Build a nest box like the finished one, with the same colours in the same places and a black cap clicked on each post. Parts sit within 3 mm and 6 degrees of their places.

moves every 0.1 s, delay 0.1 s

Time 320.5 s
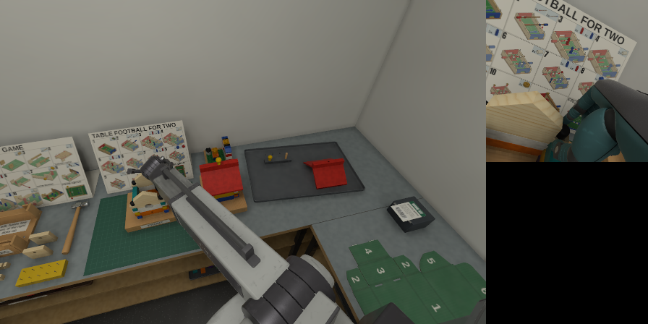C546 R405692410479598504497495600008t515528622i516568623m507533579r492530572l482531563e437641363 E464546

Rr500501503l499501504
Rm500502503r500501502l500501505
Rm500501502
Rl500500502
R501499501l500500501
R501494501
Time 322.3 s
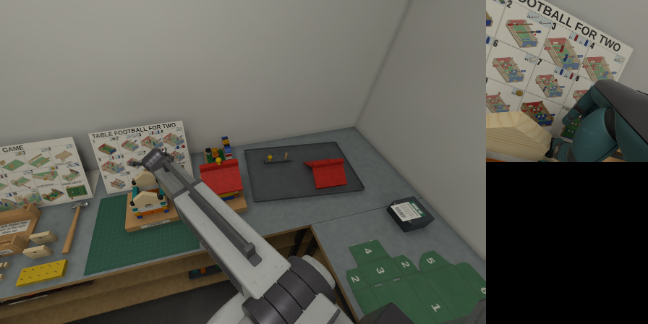C546 R408687416478598504498495600007t516530620i515568623m506536587r492532578l482532570e438636368 E464546

Rt499495503
R498508503t499494504
R498503503t498493504
R499499502t498493504
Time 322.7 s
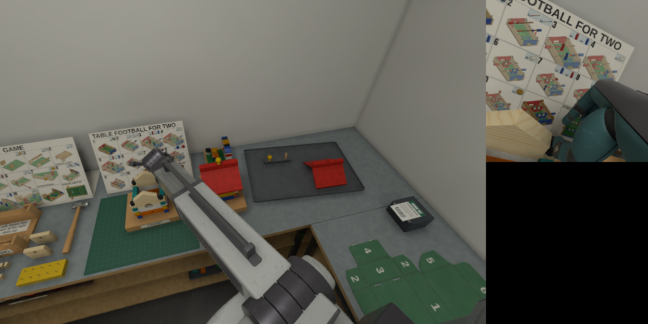C546 R407687417479598503497496600007t516530620i515568623m506536587r492532578l482532570e438637369 E464546

R499496500t499493503
R500496495
R500497490501500500500t500499500
R500501489t501503499
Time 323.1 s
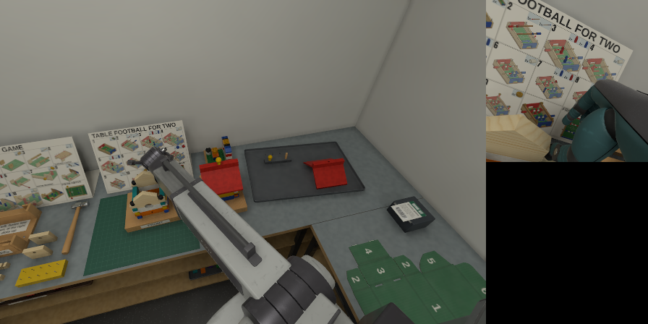C546 R406687415479598504497496600014t514523624i515568623m506536587r492532578l482532570e437637367 E464546

R500504490t501504498
R500508493
R500510496t500505499i500497500
R500510499t500505500i500494499
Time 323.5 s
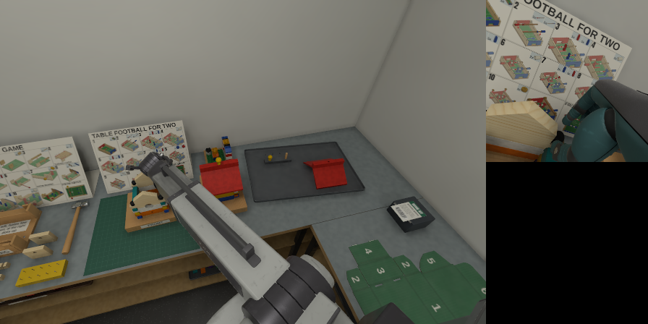C546 R405689410479598504497495600010t515527622i515568623m506536587r492532578l482532570e437638363 E464546

R500509501
R501506501t500504500
Rt500505500i499504501
Rt500503499i501500500m500500499
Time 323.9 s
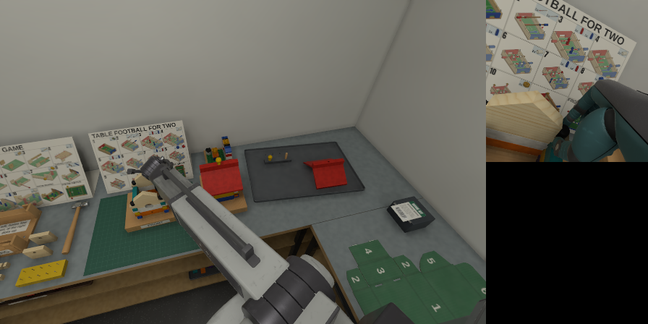C546 R406692410479598504497495600004t515532622i516564622m506536587r492532578l482532570e437641362 E464546

Rt501506497i501495499m500499496r500499496l501500498
R500500501t501511496i502487498m500498496l502499496
Ri501489498m500498496r500499496
R500499501t501509497m500498496r500499496l502499496
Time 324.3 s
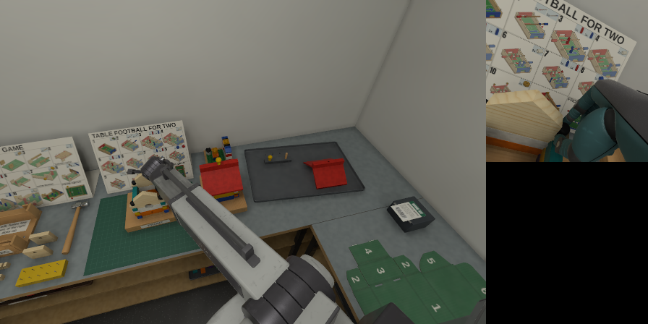C546 R406692410479598504497495600000t515535621i516563622m506536584r492531576l482532568e437641362 E464546

R500498501t501511496i501489497m500498496r500499496l501499496
R500498501m500499496r500499496l501499496
R500498501m501499496r500499496l501499496
Rm501499496r500499496l501500497
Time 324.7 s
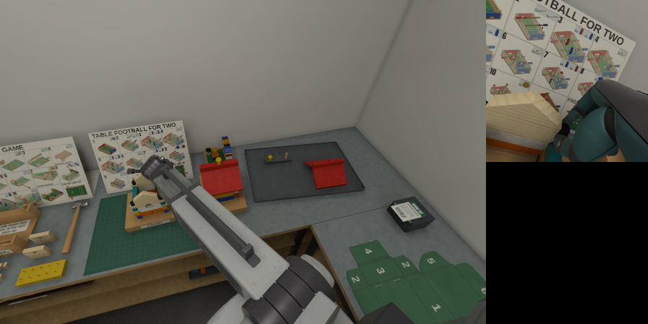C546 R406692410479598504497495600000t515535621i516562622m506533579r492530572l483530563e437641362 E464546

Rm500499496r500499496l501500497
Rm500499496r500499496
Rm500499496r500499496l500501498
hold
R500498501m500500497r499500497l500501499
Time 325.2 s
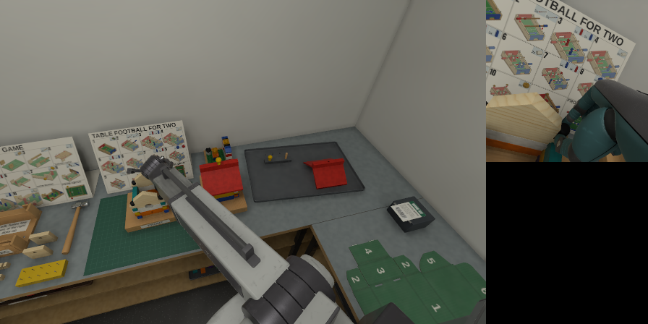C546 R406691410479598504497495600000t515535621i516562622m507532573r493528566l483530558e437640362 E464546

R500495501
R500494500
R501495500
R501499501
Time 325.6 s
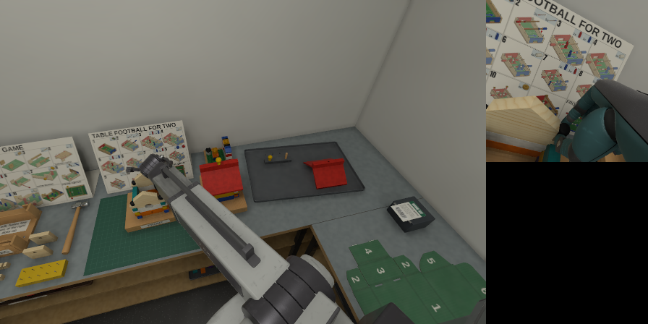C546 R405689410479598504497495600000t515535621i516562622m507532571r492528565l483531557e437639362 E464546

R500504501
R500506501
R500505501
R500503501
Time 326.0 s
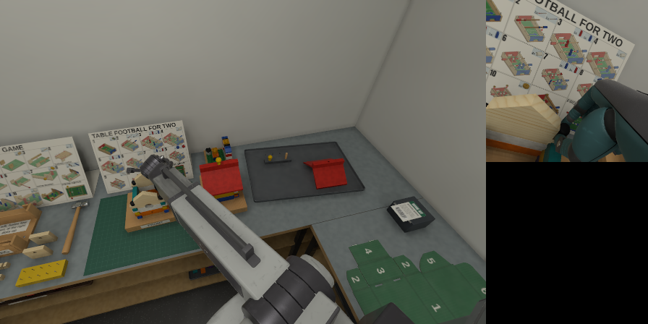C546 R406691410479598504497495600000t515535621i516562622m507532571r492528565l483531557e437640362 E464546

hold
hold
R501502501
R501503501t501509497i501492498
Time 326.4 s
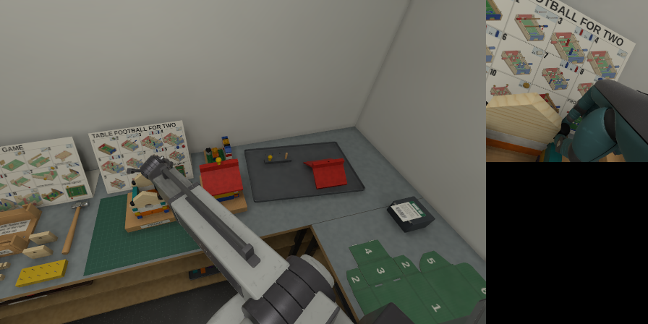C546 R405691410479598504497495600000t515536621i516562622m507532571r492528565l483531557e437640362 E464546

R500502501t500503499i500497499
Rt500499500i500501500r501500500
Rr501500500
Rt500499500r499500500
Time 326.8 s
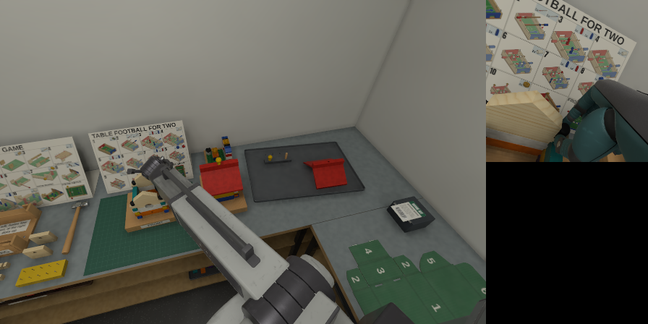C546 R405692410479598504497495600000t515534621i516564622m507532571r492528565l483531557e437641362 E464546

Rt500499500i500501500r499500500
Rt500499500
Ri500501500
hold
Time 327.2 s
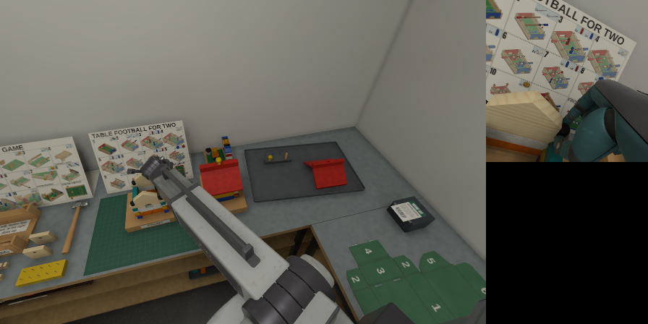C546 R405692410479598504497495600000t515533621i516565622m507532571r492528565l483531557e437641362 E464546

Rt501496500i500502500m500502505r500500503l500500505
Rt500495501i499503501m500501506r500501506
Rt500495501m499503512l499501510
Rt500495500i499503500l499501506
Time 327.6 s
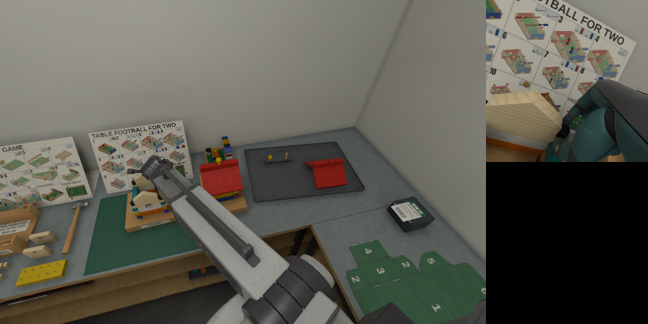C546 R405692410479598504497495600006t515529622i515567623m507533575r492529570l483531561e437641362 E464546

Rt500496500i500502500m499502505r499502505l500501503
Rm500501503r499502505l500501502
Rm500501503l500501502
Rr500501503l500501505
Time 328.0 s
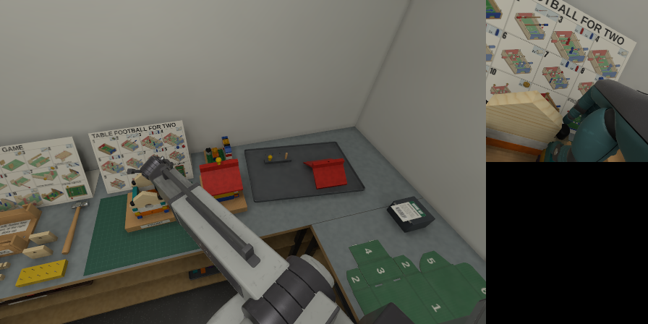C546 R405692410479598504497495600012t515525622i515570623m506535583r491531576l482532566e437641362 E464546

Rm500501502
Rm500500502l500500502
Rl500500501
Rm500500501
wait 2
R500494501t500502500i500498500
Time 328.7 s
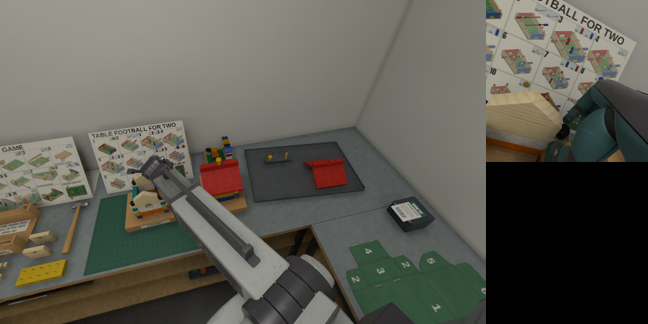C546 R405692410479598504497495600013t515525622i515570623m506536587r491532578l481532570e437641362 E464546

R500488501
R501488503
R501490507
R501494511
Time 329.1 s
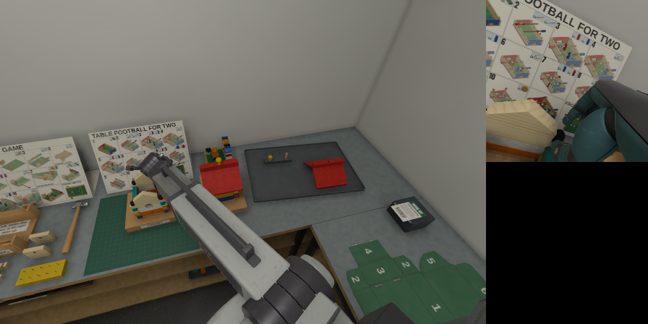C546 R406688411479598504497495600010t515527622i515568623m506536587r491532578l481532570e437638363 E464546

R500499514
R500502512
R501503508
R501507504
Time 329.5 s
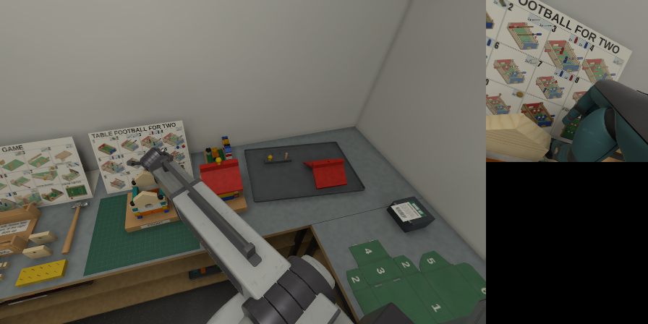C546 R405687416479598504497495600010t515527622i515568623m506536587r491532578l481532570e437637367 E464546

R500512501
R500515500
R500518501
R499518503t500495503
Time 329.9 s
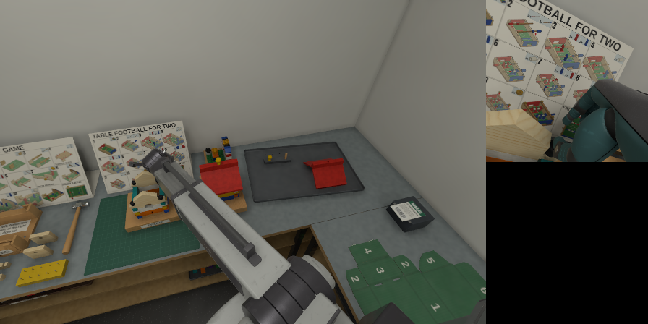C546 R407687416479598504497495600006t516531619i515568623m506536587r491532578l481532570e438637369 E464546

R498516504t499493504
R498510504t498492505
R498504504t498491506
R498499503t498492505
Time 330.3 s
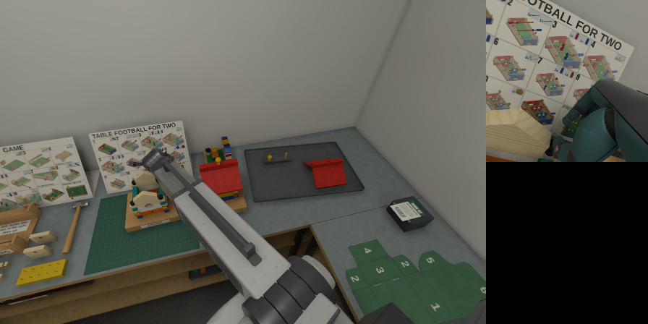C546 R407687417479598503497496600007t516530620i515568623m506536587r491532578l481532570e438637369 E464546

R499495500t498492504
R500496494
R500498490t500497501
R500501489t501503498
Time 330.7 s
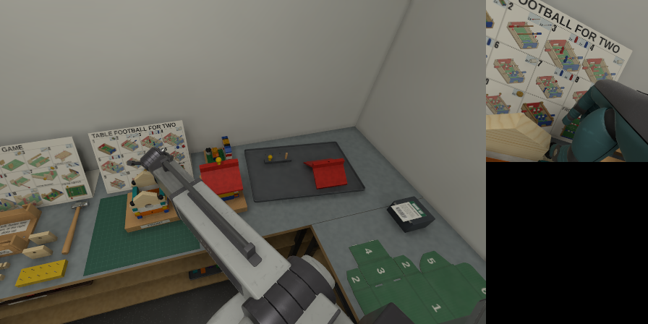C546 R406687414479598504497495600015t514522624i515568623m506536587r491532578l481532570e437636367 E464546

R501504490t501505498
R501507493t501504498
R500510497t500505499i500497500
R499510499t501506499i501494499
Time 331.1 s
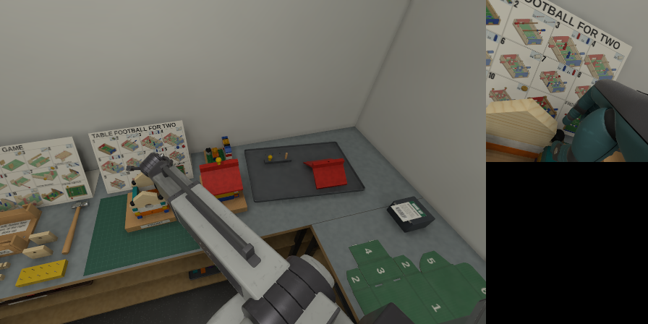C546 R406689410479598504497495600011t515527622i515568623m506536587r491532578l481532570e438638363 E464546

R500509500
R500506501t500505500
Ri499505500
Rt500504500i499506501
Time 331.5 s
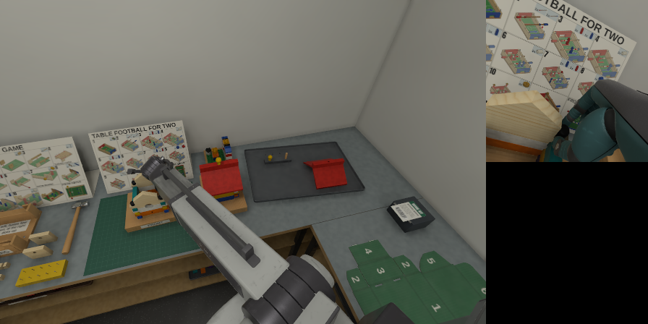C546 R406692410479598504497495600003t515532622i516564622m506536587r491532578l481532570e437641362 E464546

Rt500502499i500501500m500500499l501500500
Rt501506497i501493499m500499496r500499496l501500498
Rt501510496i502487498m500498496l502499496
R501499501i501490498m500498496r500499496
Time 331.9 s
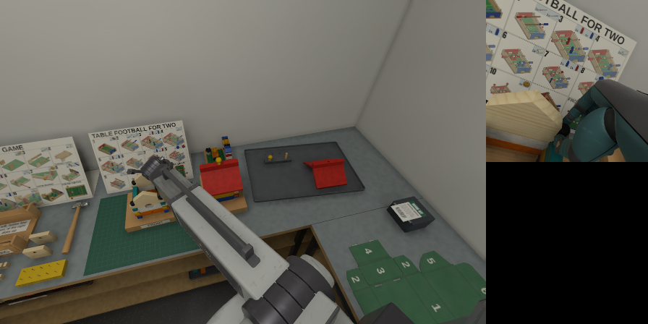C546 R405692410479598504497495600000t515535621i516564622m506536585r491531577l482532569e437641362 E464546

R501498501m500498496r500499496l502499496
R500498501t501509497i501491498m500498496r500499496l501499496
R500498501t501510497m500499496r500499496l501499496
Rm501499496r500499496l501499496
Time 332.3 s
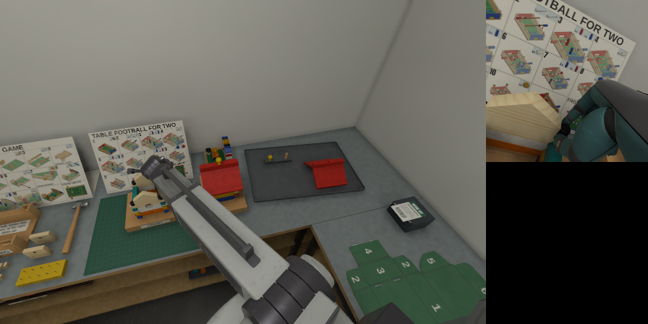C546 R406691410479598504497495600000t515536621i516563622m506533580r492530572l483531563e437640362 E464546

Rm501499496r500499496l501500497
Rm500499496r500499496l501500497
Rm500499496r500499496
Rm500499496r500500496l500501498
R500498501
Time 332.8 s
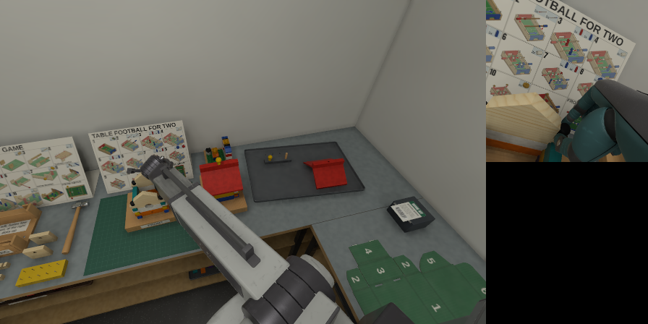C546 R406691410479598504497495600000t515536621i516564622m507532574r492528568l484530558e437640362 E464546

R500495501m500500497r500500497l500501499
R501494501r500500497
R501495501
R500499501
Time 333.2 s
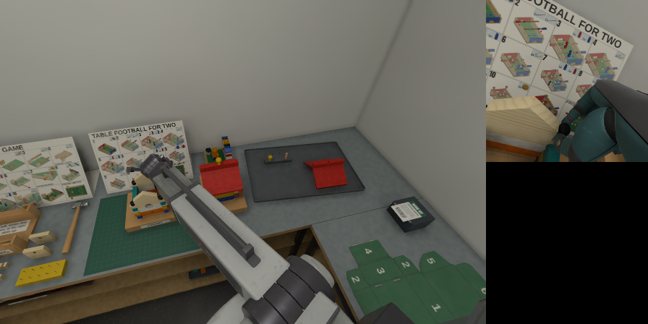C546 R406689410479598504497495600000t515536621i516564622m507532571r492529565l483531556e437639362 E464546

R500504501
R500506501
R500505501
R500503501
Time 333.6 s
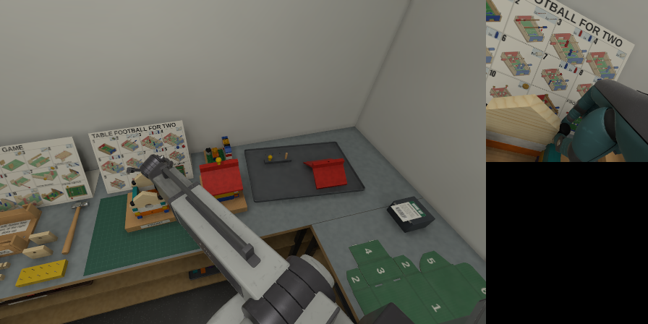C546 R406691410479598504497495600000t515536621i516564622m507532571r492529565l483531556e437639362 E464546

hold
hold
R501503501
R500504501t500507498i501493499m500500499
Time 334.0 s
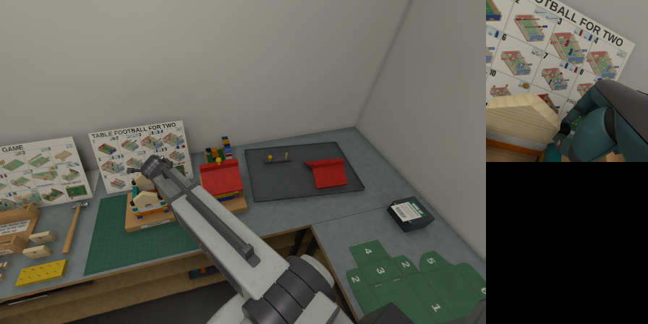C546 R405691410479598504497495600000t516536621i516564622m507532571r492529565l483531556e437640363 E464546

R500504501t500502499i500498499r500500499
Rt500499500i500501500m500500501r500500501
Rm500500501r499500500
Ri500501500r500500499
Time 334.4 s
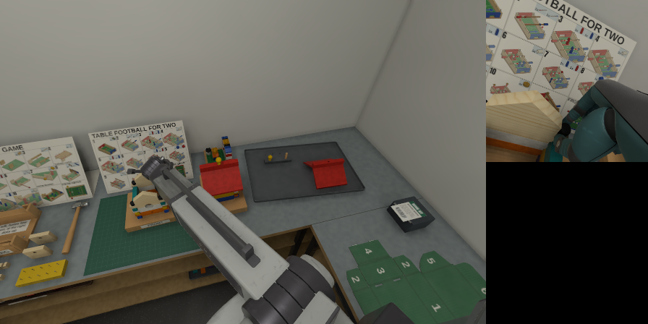C546 R406692410479598504497495600000t516535621i515564623m507532571r492529565l483531556e437641362 E464546

Rt500499500i500502500r500500499
Rt500498500i500503500
Ri500502500
hold
